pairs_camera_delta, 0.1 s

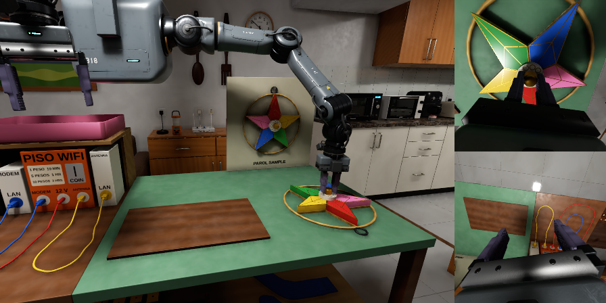R -316 -92 397, 6 97 25, -88 17 -45, 94. L 361 131 770, 0 96 27, 99 3 -10, 27. Base. Camera 396, 0 -96 -27

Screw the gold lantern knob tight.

R: position x=+0 y=+0 z=+0 | L: position x=+0 y=+2 z=+1 rotation rx=+0.0 ry=+27.9 rz=+7.7 grip=-8 | base forward=+0 left=+0 turn_left=+0.0
